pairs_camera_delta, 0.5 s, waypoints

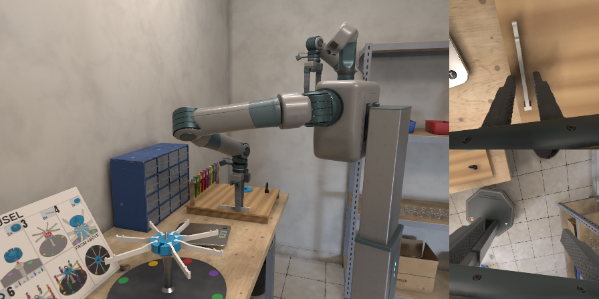R 468 -296 1621, 0 98 19, 63 -15 76, 128. L 65 257 1343, 0 98 19, 34 -18 92, 30. Base. Camera 571, 0 -98 -19

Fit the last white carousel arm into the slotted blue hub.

R: position x=+0 y=+0 z=+0 rotation rx=+0.1 ry=+0.0 rz=+0.0 | L: position x=+0 y=+0 z=+0 grip=-30 | base forward=+0 left=+0 turn_left=+0.0
